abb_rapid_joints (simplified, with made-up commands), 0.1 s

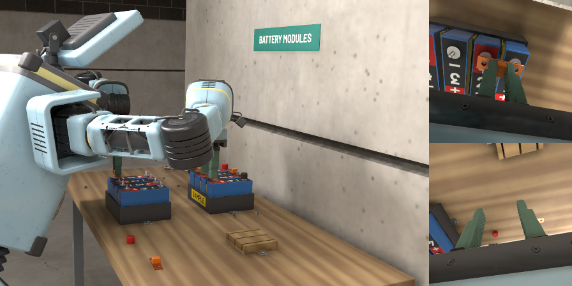R joints 124 82 -80 126 101 -104 62, 368 -388 196, -1 0 -100, -30 -95 0, 48. L joints 129 13 -95 122 -81 82 90, 322 -1 132, 0 1 -100, 32 95 1, 13. Torso joints 402. Base. Camera -476 -1334 495, 66 73 -17, 74 -67 3
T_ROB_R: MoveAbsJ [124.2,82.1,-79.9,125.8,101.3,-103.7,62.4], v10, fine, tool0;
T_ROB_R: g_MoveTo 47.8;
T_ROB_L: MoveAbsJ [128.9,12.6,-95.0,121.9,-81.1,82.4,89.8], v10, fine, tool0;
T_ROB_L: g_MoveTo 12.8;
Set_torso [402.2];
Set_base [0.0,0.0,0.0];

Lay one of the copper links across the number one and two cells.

T_ROB_L: MoveAbsJ [128.2,12.4,-95.8,121.9,-82.2,81.9,90.0], v40, fine, tool0;
T_ROB_L: g_MoveTo 0.0;
